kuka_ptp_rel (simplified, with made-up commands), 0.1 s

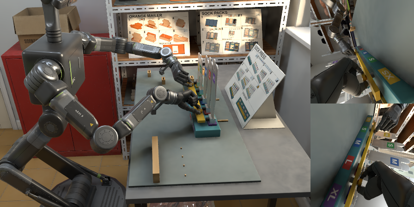R joints 50 18 -52 92 13 -48 -34, 639 -24 88, 83 -23 -50, 27 96 1, 10, tips 13 28 124, 16 62 124, 6 45 63, -10 43 56, -22 42 51. L joints 58 58 -61 84 127 -37 -134, 608 256 88, 84 -21 -50, 24 97 0, 9, tips 16 -31 123, 15 -66 125, 7 -45 63, -10 -43 56, -22 -42 50. Torso joints 255. Base. Camera 565 -1257 807, -9 87 -48, 100 8 -4

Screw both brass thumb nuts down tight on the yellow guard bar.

R: PTP_REL {A1 -0.33, A2 -2.52, A3 0.21, A4 -0.95, A5 -5.32, A6 -3.54, A7 3.56}
R: GRIP(0.0)
R: SET_index({index_x -0.4, index_y 1.4, index_z 1.0})
L: PTP_REL {A1 0.88, A2 -1.76, A3 0.84, A4 -4.22, A5 1.23, A6 -6.22, A7 -3.77}
L: GRIP(0.0)
L: SET_index({index_x 0.3, index_y 1.8, index_z -1.3})
